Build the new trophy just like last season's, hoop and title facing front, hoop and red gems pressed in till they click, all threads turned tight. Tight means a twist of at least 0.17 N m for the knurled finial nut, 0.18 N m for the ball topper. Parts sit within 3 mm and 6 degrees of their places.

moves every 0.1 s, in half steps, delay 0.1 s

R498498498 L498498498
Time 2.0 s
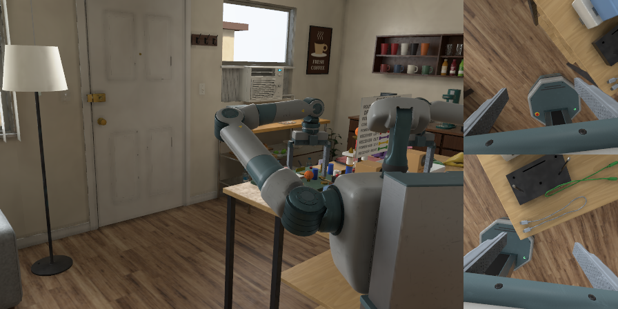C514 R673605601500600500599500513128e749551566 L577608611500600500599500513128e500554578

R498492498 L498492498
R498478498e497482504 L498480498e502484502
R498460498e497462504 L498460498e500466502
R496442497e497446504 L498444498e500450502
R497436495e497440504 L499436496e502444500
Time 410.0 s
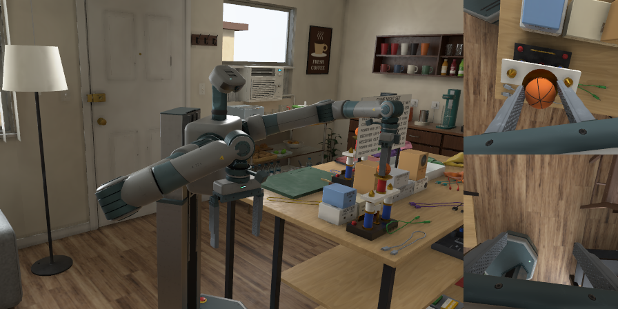C514 R506621495500600500417500444128e429588488 L663611636500600500554500584062e615556706

L500498502500352500500
L500498502500352500500
L499498504500352500500
L497498504500352500500e495482493
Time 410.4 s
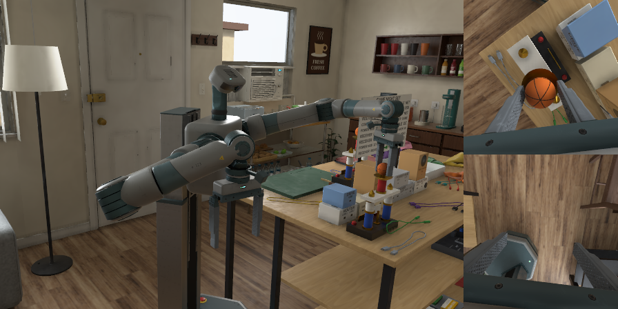C514 R506621495500600500417500444128e429588488 L663611636500600500475500597062e614554706

L497498504500352500500
L498498502500350500500
L498498502500350500500
L499498504500358500500
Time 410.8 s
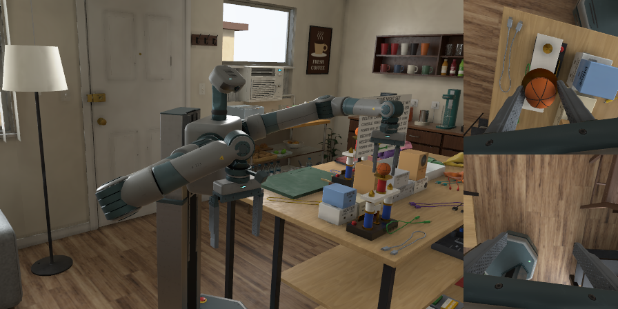C514 R506621495500600500417500444128e429588488 L663611636500600500408500538062e613551706

L499498504500398500500
L497500504500450500487
L498498502500522500500
L500498502500580500500
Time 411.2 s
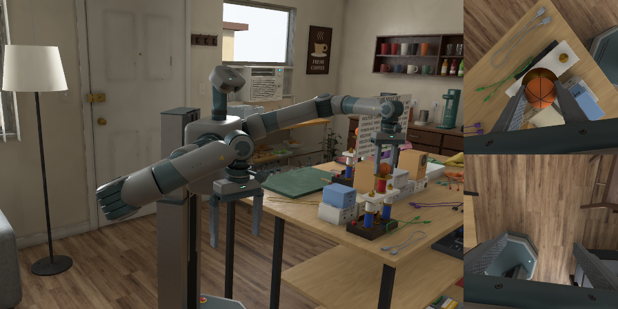C514 R506621495500600500417500444128e429588488 L663611637500600500401500488052e613549705

L500498502500622500500
L498498502498640500497
L498498502498646500497
L498498502500648500497
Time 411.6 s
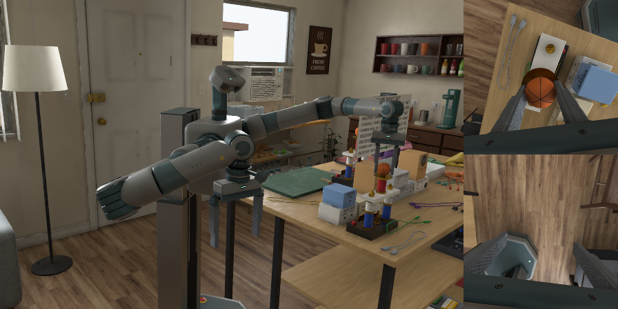C514 R506621495500600500417500444128e429588488 L663611637500600500413500549052e613551705

L498498502500648500500e503512496
L497498504500648500500
L497498504500648500500
L495498503500648500500
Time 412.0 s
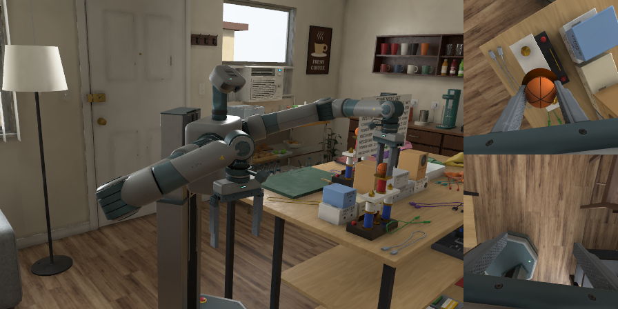C514 R506621495500600500417500444128e429588488 L663611636500600500466500594052e614553706

L495498503500648500500
L495498503500650500500
L497498505500650500500
L497498505500648500500
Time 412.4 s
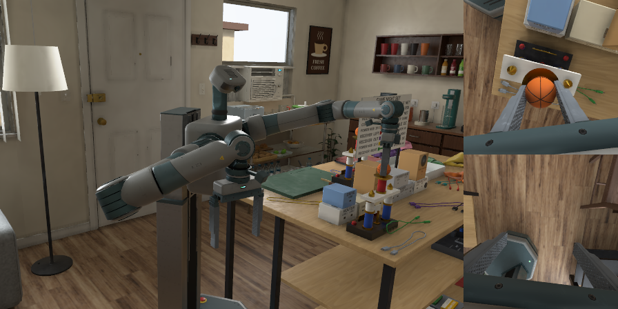C514 R506621495500600500417500444128e429588488 L663611636500600500555500584052e615556706

L497498505500648500500
L497498505500648500500
L497496505500648500500
L499496506500648500500
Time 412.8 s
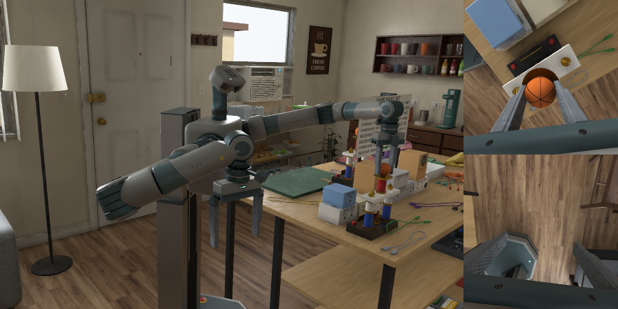C514 R506621495500600500417500444128e429588488 L663611636500600500599500517052e615558706

L499496506500648500500e501504494
L499496506500648500500
L499496506500648500500
L501496506500650500500
